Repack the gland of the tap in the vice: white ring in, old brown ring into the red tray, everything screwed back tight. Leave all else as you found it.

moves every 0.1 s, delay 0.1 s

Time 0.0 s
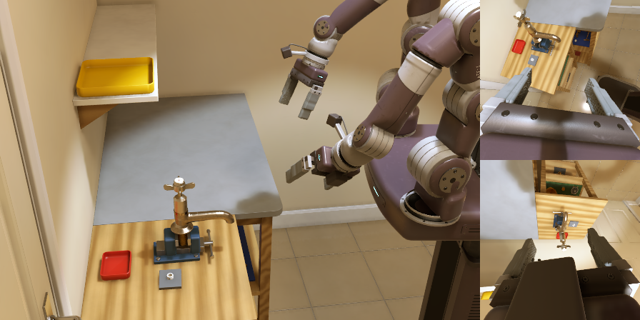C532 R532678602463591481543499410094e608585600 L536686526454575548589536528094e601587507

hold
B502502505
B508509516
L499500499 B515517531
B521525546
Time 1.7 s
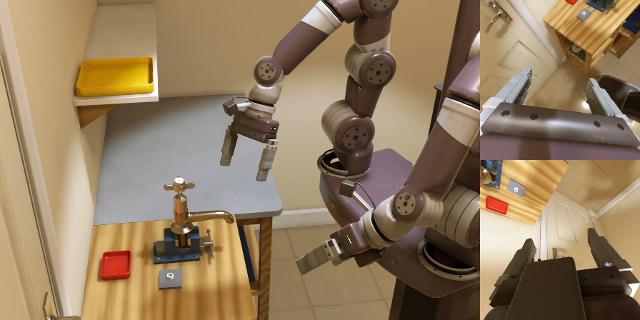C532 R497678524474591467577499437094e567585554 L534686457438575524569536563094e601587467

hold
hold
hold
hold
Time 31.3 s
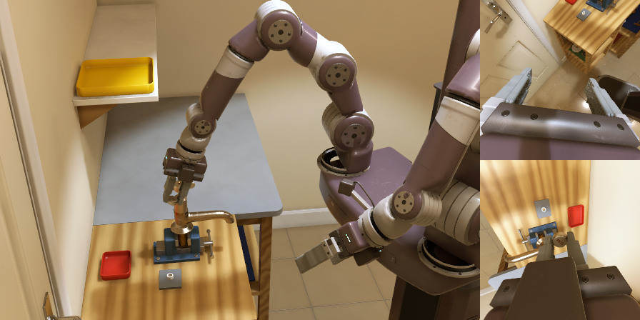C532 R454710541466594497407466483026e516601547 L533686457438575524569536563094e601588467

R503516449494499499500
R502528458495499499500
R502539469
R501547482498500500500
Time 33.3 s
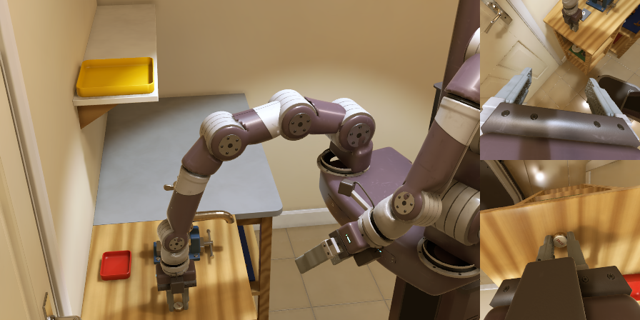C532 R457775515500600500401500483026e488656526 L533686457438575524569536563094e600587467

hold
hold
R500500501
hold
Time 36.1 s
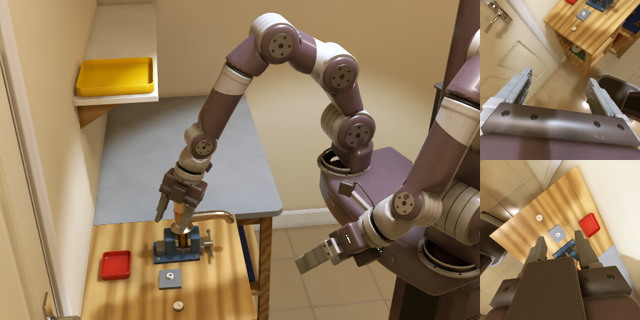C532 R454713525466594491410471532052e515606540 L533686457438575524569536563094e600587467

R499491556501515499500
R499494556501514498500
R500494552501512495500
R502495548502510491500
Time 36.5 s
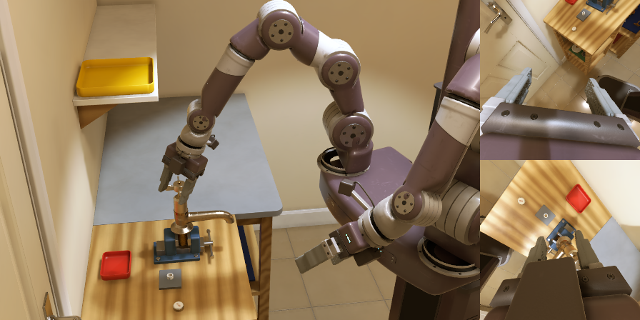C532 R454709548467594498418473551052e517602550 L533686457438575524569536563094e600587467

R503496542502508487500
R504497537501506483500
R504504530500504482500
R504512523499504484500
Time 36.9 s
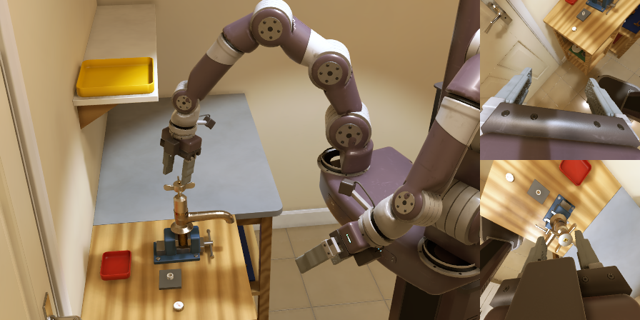C532 R455708564484599501420486559052e514603558 L533686457438575524569536563094e601587467

R503520514499503489500
R502525505
R501522500
R501514499
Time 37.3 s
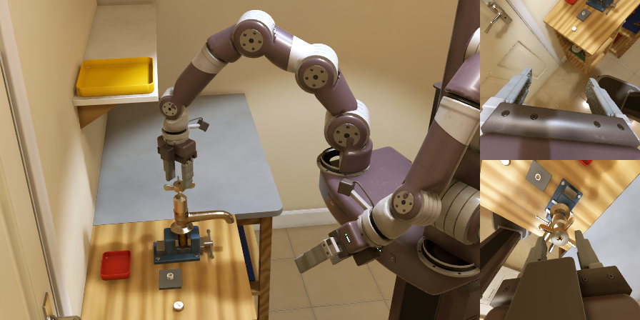C532 R456718571501600500421501562052e505611562 L533686457438575524569536563094e601587467

R502507500
hold
hold
hold
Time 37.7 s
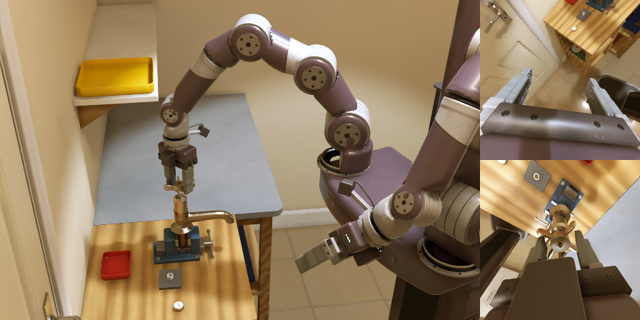C532 R456721571500600500421500562052e503613563 L533686457438575524569536563094e601587467

R501499499
hold
R501499499
hold
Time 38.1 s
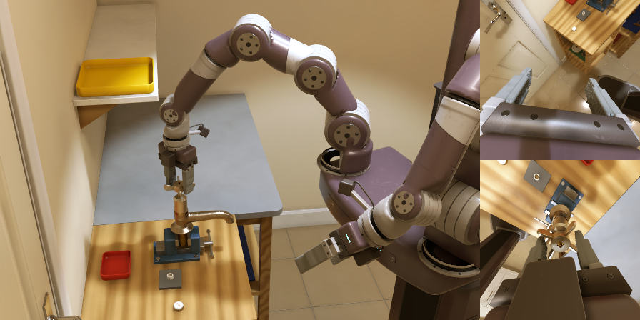C532 R456721571500600500421500562052e503613562 L533686457438575524569536563094e601587467

R501499499
hold
hold
R501499500500500500460
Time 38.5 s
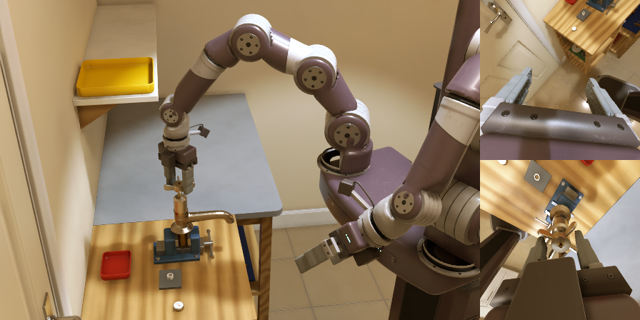C532 R456721570500600500421500562052e503613562 L533686457438575524569536563094e601587467

R501499500500500500460
R501498499500500500460
R501499499500500500490
R501499499500500500490
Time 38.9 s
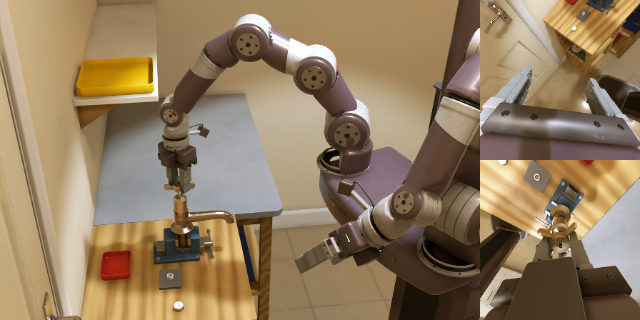C532 R456721570501600500421500562034e503613562 L533686457438575524569536563094e601587467

R501499499500500500490
hold
hold
hold
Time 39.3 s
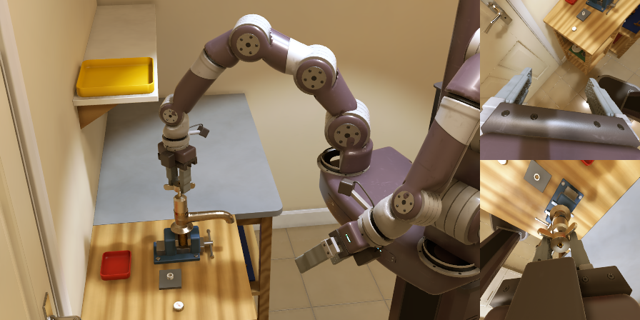C532 R456721570501600500421501562034e503613562 L533686457438575524569536563094e601587467

hold
R501487499
R501475499501500501500
R502469498501500503500
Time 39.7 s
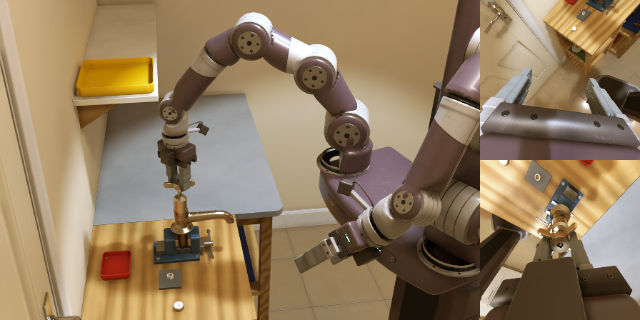C532 R456717570500600500421500562034e504612562 L533686457438575524569536563094e601587467

R504471495501500507500
R507480485501500512500
R511491475501500516500
R513498470500500517500
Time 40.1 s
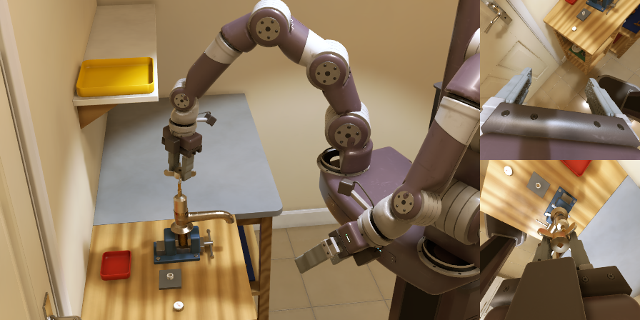C532 R457708566486599502422488562034e513603559 L533686457438575524569536563094e601587467

R515502467498500517500
R520505461496501510500
R524507456495501502500
R526509453495500498500
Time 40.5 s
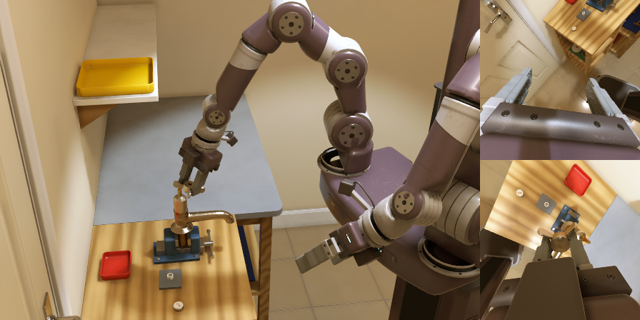C532 R465710550467595500427475563034e523599552 L533686457438575524569536563094e601587467

R526512453494500497500e500502480
R523523458494501498500e487507479 Le499500499
R518534466496501498500e479518478
R512543478498501499500e477530481
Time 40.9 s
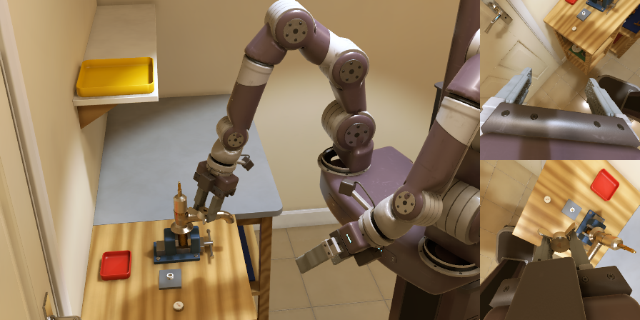C532 R474716533469595493427481565034e522600544 L533686457438575524569536563094e600587467

R506549488498501500500e473538485 Le498498499
R503552495498501500500
R502552499499502499500
R502551501501502496500
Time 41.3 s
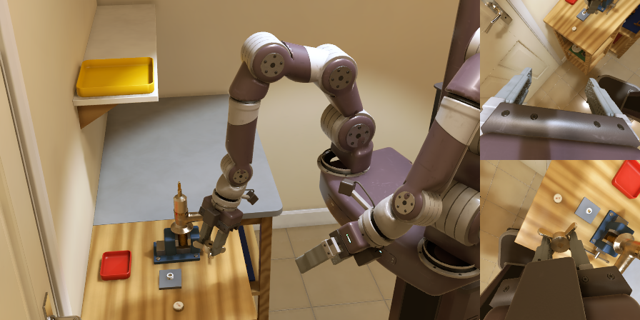C532 R476737527470595491428484567034e510615537 L533686457438575524569536563094e600587467

R502548502502501493500
R504543502503500489500
R505539502505501485500
R505533502505501485500e480531494
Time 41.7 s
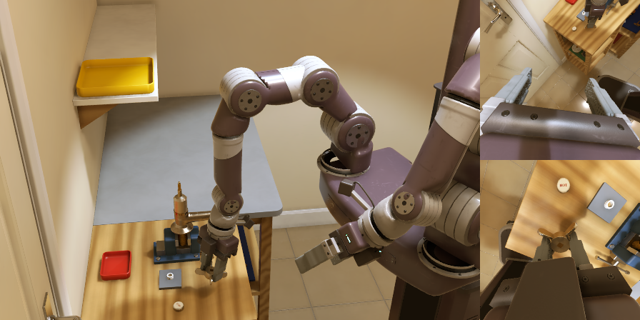C532 R477761527484599495427491568034e499634534 L533686457438575524569536563094e600587467

R505527501504500487500e484528496
R503520501502500492500e492522498
R502514501501500497500
R501509501
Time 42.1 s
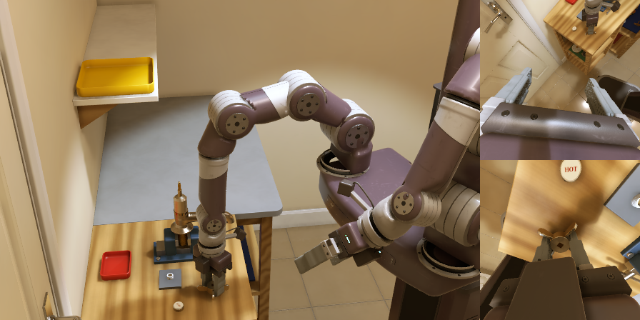C532 R479773528501600500427500568034e492646532 L533687457438575524569536563094e600587467

R501507500
R501504500
hold
hold
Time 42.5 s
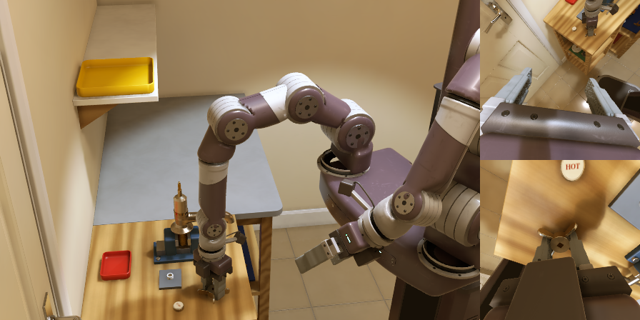C532 R479776528501600500427500568034e492650532 L533686457438575524569536563094e600587467

R500500500500500500514
hold
hold
hold
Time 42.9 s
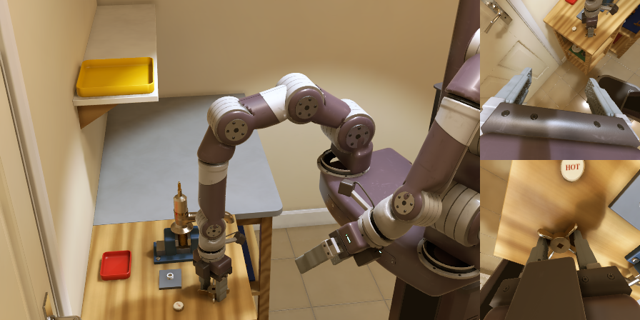C532 R479776528501600500427501568048e492650532 L533687457438575524569536563094e600587467

hold
hold
hold
hold
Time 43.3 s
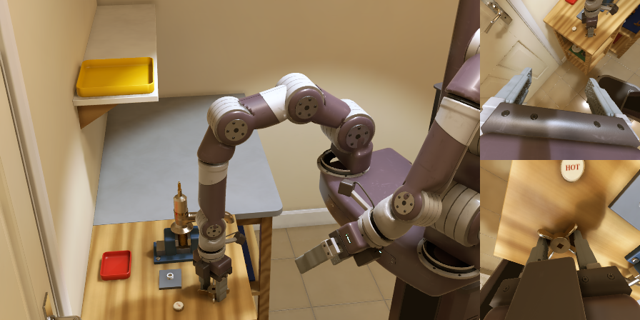C532 R479776528501600500427500568048e492650532 L533686457438575524569536563094e600587467

R501499501
R501499502
hold
hold
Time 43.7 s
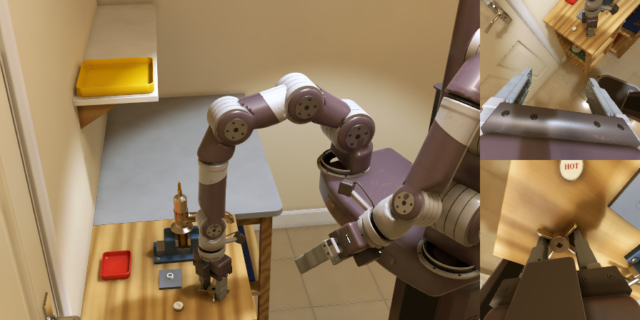C532 R479776528501600500427500568048e492650532 L533686457438575524569536563094e600587467

hold
R501488500
R501476500500501501500
R500471500499502505500
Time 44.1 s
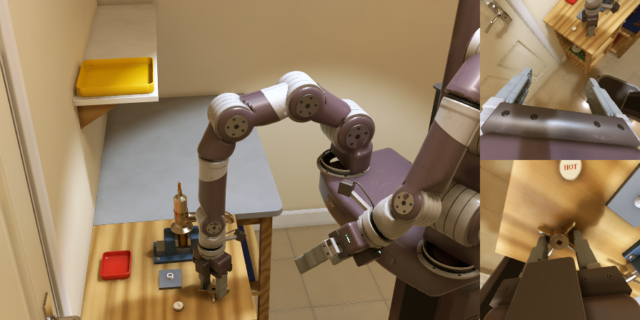C532 R479772528500600500427500568048e492648532 L533687457438575524569536563094e600587467

R498470499497503510500e527475507 Le500499500
R497468499496504513500e548479514 Le500499500
R498465499495505515504e559481517 Le500499500
R500461499494506513500e553478516 Le500499500
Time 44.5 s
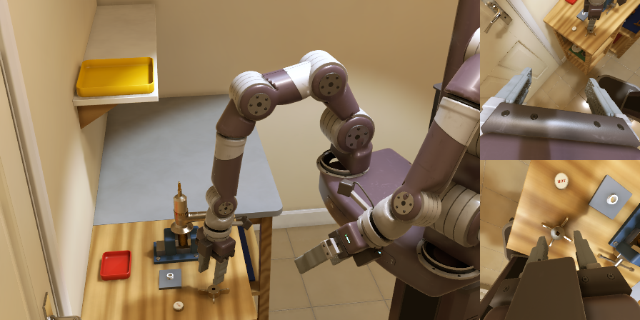C532 R477758528484599495431492572051e504637536 L533687457438575524569536563094e600587467

R499457499494508510500e540473512
R499453499495512505500e522463507 Le499499500
R500451500495515500500e507453502 Le500501500
R500450501495516498500e499450500 Le501501501
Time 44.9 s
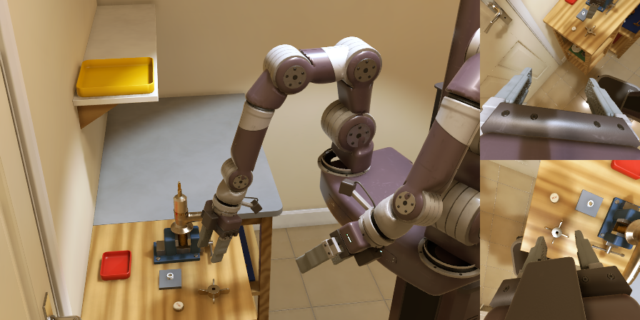C532 R477741527470595491442489581052e522624541 L534686457438575524569536563094e600587466

R499451504496516497500e496450501 Le501501501
R495455514497516498500e495455506 Le501501501
R490461525498516499500e502467513 Le501501501
R484471536499516499500e506482518
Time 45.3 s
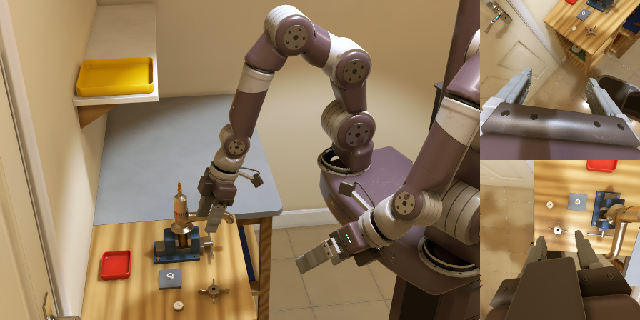C532 R474717531469595492466497594052e522602542 L533686457438575524569536563094e600587467

R480482545500516500500e502494520
R478488549500517500500e496499520
R477491550500517500500e493501520
R478493550500517499500e490503519
